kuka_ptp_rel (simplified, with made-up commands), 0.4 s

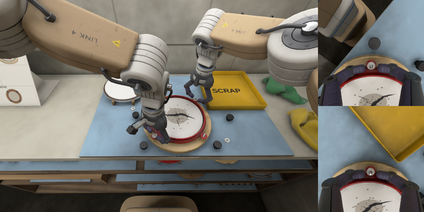R joints 105 -5 -127 42 -72 37 -87, 520 -160 53, 0 0 -100, -71 -71 0, 22, tips 0 -20 130, 0 19 130. L joints 119 -11 -117 94 -56 24 61, 344 15 53, 0 0 -100, 70 71 0, 23, tips 0 21 130, 0 -19 130. Torso joints 419. Base. Head 0 49. Camera 109 -1 485, 66 0 -75, 0 -100 0

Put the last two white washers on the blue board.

R: PTP_REL {A1 -0.20, A2 0.04, A3 0.02, A4 0.00, A5 0.14, A6 -0.17, A7 0.05}
R: GRIP(20.6)
R: SET_index({index_x 0.0, index_y -1.8, index_z -0.1})
L: PTP_REL {A1 -0.33, A2 -0.15, A3 -0.25, A4 -0.28, A5 0.12, A6 -0.18, A7 -0.14}
L: GRIP(20.1)
L: SET_thumb({thumb_x 0.0, thumb_y -1.9, thumb_z 0.3})
L: SET_index({index_x 0.0, index_y -2.1, index_z 2.2})
